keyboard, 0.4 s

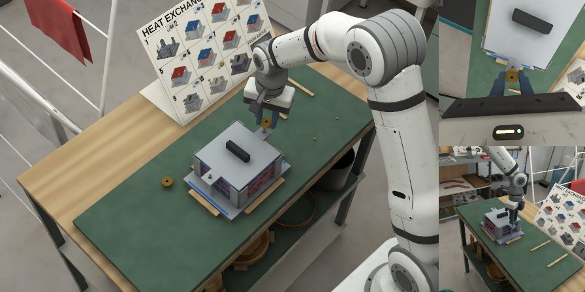R 106 1048 857, 0 100 1, -94 0 34, 27. Base. Camera 2047, -1 80 60, 100 1 0

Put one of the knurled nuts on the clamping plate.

> a2 r1 x13
